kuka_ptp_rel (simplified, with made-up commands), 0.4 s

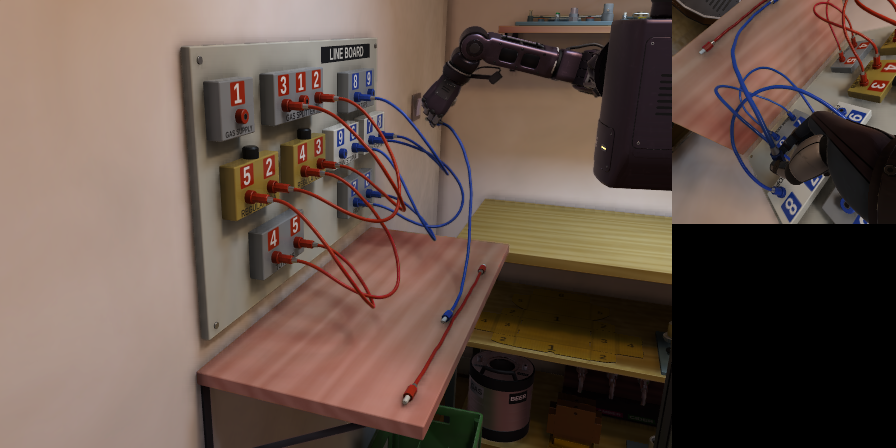R joints -46 81 58 104 73 -76 -72, 394 -537 336, 25 -73 -64, 46 67 -58, 3, tips 13 29 104, 13 50 105, 5 38 52, -8 37 47, -18 35 43. Torso joints 876. Base. Camera 298 962 547, 21 -93 -30, -98 -22 0

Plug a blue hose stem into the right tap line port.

PTP_REL {A1 0.79, A2 20.62, A3 -8.18, A4 -22.29, A5 16.93, A6 4.54, A7 -23.39}
GRIP(0.0)
SET_thumb({thumb_x 1.0, thumb_y 5.0, thumb_z -4.0})
SET_index({index_x 1.1, index_y -4.4, index_z -4.1})
SET_torso({t1 1.1})
